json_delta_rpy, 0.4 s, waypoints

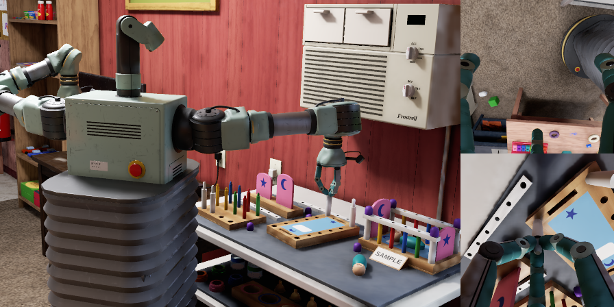R 476 -500 123, 1 0 -100, -90 44 -1, 4, tips 0 -9 146, 9 5 145, -8 5 145. L 368 374 288, 0 0 -100, 0 -100 0, 142, tips 0 82 147, 71 -41 147, -71 -41 147. Base. Camera -1393 -652 669, 94 25 -23, 26 -97 2

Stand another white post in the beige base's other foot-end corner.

{"right": {"position": {"x": -1.4, "y": -0.3, "z": -6.6}, "rotation": {"roll": 0.0, "pitch": 0.6, "yaw": 0.0}, "grip": 0.00, "thumb": {"thumb_x": 0.0, "thumb_y": 11.7, "thumb_z": -6.3}, "index": {"index_x": -14.9, "index_y": -9.6, "index_z": -9.5}, "middle": {"middle_x": 15.4, "middle_y": -8.7, "middle_z": -9.5}}, "left": {"position": {"x": 0.5, "y": -1.0, "z": 0.3}, "rotation": {"roll": 0.0, "pitch": 0.1, "yaw": 0.0}}}
